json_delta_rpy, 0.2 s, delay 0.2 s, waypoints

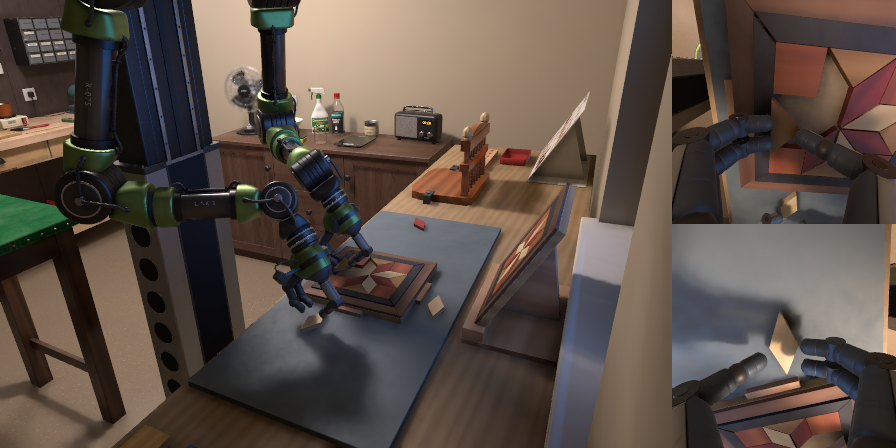R 341 -115 36, 0 0 -100, -98 22 0, 32, tips 0 -25 129, 12 24 131, -12 24 131. L 314 72 48, 0 0 -100, 100 0 0, 21, tips 0 20 129, 12 -19 131, -12 -18 131. Base. Camera 785 -806 581, -45 80 -39, 88 47 -5

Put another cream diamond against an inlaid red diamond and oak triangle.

{"right": {"position": {"x": -0.1, "y": -0.8, "z": -4.3}, "rotation": {"roll": 0.1, "pitch": -0.1, "yaw": -0.4}, "thumb": {"thumb_x": 0.0, "thumb_y": 1.2, "thumb_z": 0.3}, "index": {"index_x": 0.0, "index_y": 0.1, "index_z": -0.1}, "middle": {"middle_x": 0.0, "middle_y": -0.8, "middle_z": -0.1}}, "left": {"position": {"x": 0.4, "y": -0.3, "z": -1.5}, "rotation": {"roll": 0.0, "pitch": 0.1, "yaw": -1.0}, "grip": 0.05, "thumb": {"thumb_x": 0.0, "thumb_y": -5.3, "thumb_z": -2.6}, "index": {"index_x": 0.0, "index_y": 4.4, "index_z": -2.2}, "middle": {"middle_x": 0.0, "middle_y": 5.0, "middle_z": -2.0}}, "base": {"forward": 0.0, "left": 0.1, "turn_left": 0.0}}
